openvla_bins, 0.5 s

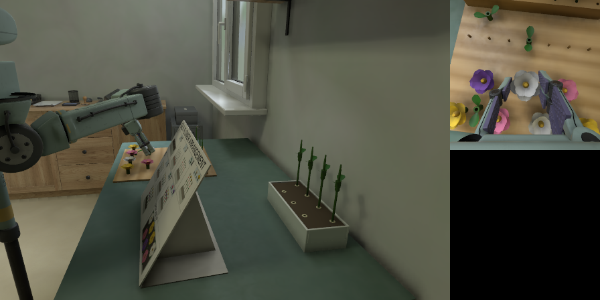R -340 -8 1284, 43 80 41, 31 30 -90, 48. Base. Camera 465, 2 -95 -31

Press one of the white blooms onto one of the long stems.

195 114 79 129 121 127 83 128 128 128
